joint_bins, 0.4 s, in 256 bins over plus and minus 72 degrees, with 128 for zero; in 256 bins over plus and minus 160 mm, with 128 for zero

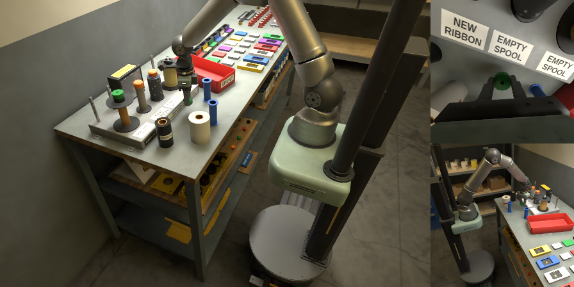R joints 21 33 27 107 -20 45 -8, 537 -2 929, 0 0 -100, 42 -91 0, 36. Torso joints 535. Base. Camera 21 812 1546, 32 -67 -67, -91 -42 -1

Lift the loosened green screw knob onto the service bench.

121 135 119 130 128 117 148 60 128 128 128 128
